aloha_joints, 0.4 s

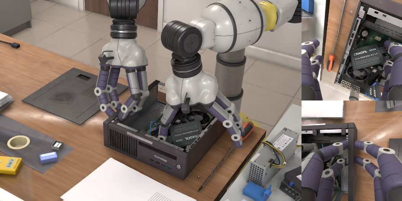R joints 78 -13 -59 28 55 -73 122, 997 124 81, 30 22 -93, 11 -97 -19, 10, tips 30 -18 233, 29 18 232, -29 21 233, -29 -7 232. L joints 83 14 -78 34 -110 102 -48, 925 379 65, -15 18 -97, 38 -90 -23, 202, tips 30 115 235, 29 -115 234, -29 -116 235, -29 117 234. Torso joints 590. Camera 1924 924 930, -67 -50 -55, -61 79 2
[1.444, 0.240, -1.360, 0.595, -1.913, 1.774, -0.834, 1.00, 0.030, 0.115, 0.235, 0.029, -0.115, 0.234, -0.029, -0.116, 0.235, -0.029, 0.117, 0.234, 1.367, -0.232, -1.033, 0.493, 0.958, -1.276, 2.132, 0.05, 0.030, -0.018, 0.233, 0.029, 0.018, 0.232, -0.029, 0.021, 0.233, -0.029, -0.007, 0.232, 0.590]

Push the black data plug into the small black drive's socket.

[1.450, 0.193, -1.398, 0.522, -1.941, 1.798, -0.858, 0.95, 0.030, 0.107, 0.237, 0.029, -0.115, 0.235, -0.029, -0.116, 0.235, -0.029, 0.115, 0.235, 1.359, -0.215, -1.027, 0.522, 0.958, -1.273, 2.151, 0.00, 0.029, 0.017, 0.214, 0.030, -0.020, 0.213, -0.028, -0.016, 0.215, -0.028, 0.017, 0.221, 0.590]
